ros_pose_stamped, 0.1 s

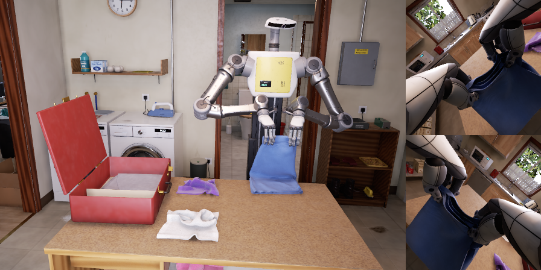R 467 -40 240, 9 3 -100, 97 24 9, 0, tips 18 48 132, 27 62 137, 7 61 136, -11 53 131. L 468 81 238, 8 -2 -100, -97 24 -9, 0, tips 19 -51 131, 25 -65 137, 7 -62 136, -11 -54 131. Base. Camera 2144 -264 729, -96 -8 -27, -9 100 1
right_pose: {position: {x: 0.4673, y: -0.0405, z: 0.2396}, orientation: {x: 0.616, y: 0.786, z: 0.037, w: 0.026}}
right_gripper: {position: 0.0000}
right_thumb: {thumb_x: 0.0184, thumb_y: 0.0481, thumb_z: 0.1317}
right_index: {index_x: 0.0272, index_y: 0.0618, index_z: 0.1366}
right_middle: {middle_x: 0.0068, middle_y: 0.0609, middle_z: 0.1364}
right_ring: {ring_x: -0.0113, ring_y: 0.0530, ring_z: 0.1315}
left_pose: {position: {x: 0.4677, y: 0.0810, z: 0.2382}, orientation: {x: -0.615, y: 0.788, z: -0.035, w: 0.026}}
left_gripper: {position: 0.0000}
left_thumb: {thumb_x: 0.0188, thumb_y: -0.0505, thumb_z: 0.1310}
left_index: {index_x: 0.0252, index_y: -0.0652, index_z: 0.1367}
left_middle: {middle_x: 0.0074, middle_y: -0.0616, middle_z: 0.1365}
left_ring: {ring_x: -0.0111, ring_y: -0.0538, ring_z: 0.1313}
base: {forward: 0.0000, left: 0.0000, turn_left: 0.000}

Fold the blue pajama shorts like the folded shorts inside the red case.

right_pose: {position: {x: 0.4845, y: -0.0409, z: 0.2280}, orientation: {x: 0.613, y: 0.790, z: 0.017, w: 0.009}}
right_thumb: {thumb_x: 0.0224, thumb_y: 0.0822, thumb_z: 0.1117}
right_index: {index_x: 0.0197, index_y: 0.0343, index_z: 0.1234}
right_middle: {middle_x: 0.0058, middle_y: 0.0459, middle_z: 0.1282}
right_ring: {ring_x: -0.0112, ring_y: 0.0527, ring_z: 0.1309}
left_pose: {position: {x: 0.4838, y: 0.0814, z: 0.2260}, orientation: {x: -0.615, y: 0.788, z: -0.013, w: 0.010}}
left_thumb: {thumb_x: 0.0228, thumb_y: -0.0815, thumb_z: 0.1127}
left_index: {index_x: 0.0205, index_y: -0.0354, index_z: 0.1228}
left_middle: {middle_x: 0.0060, middle_y: -0.0467, middle_z: 0.1289}
left_ring: {ring_x: -0.0112, ring_y: -0.0541, ring_z: 0.1313}
